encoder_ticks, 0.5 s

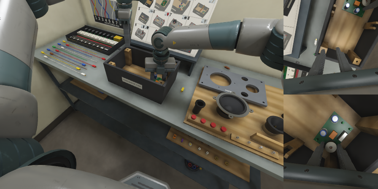R joints 100 -1 -108 82 -77 74 59, 589 111 836, 0 0 -100, 34 -94 0, 42. L joints 112 37 -111 73 109 -88 -40, 714 320 979, 0 0 -100, -95 -31 0, 35. Torso joints 602. Base. Camera 129 28 1322, 60 22 -77, 34 -94 0
3189,2040,820,2982,1173,2890,2721,42,3325,2469,780,2881,3285,1047,1597,35,602,0,0,2048

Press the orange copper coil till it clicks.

3204,2042,832,2981,1185,2904,2718,42,3325,2469,780,2880,3286,1047,1597,35,601,0,0,2048
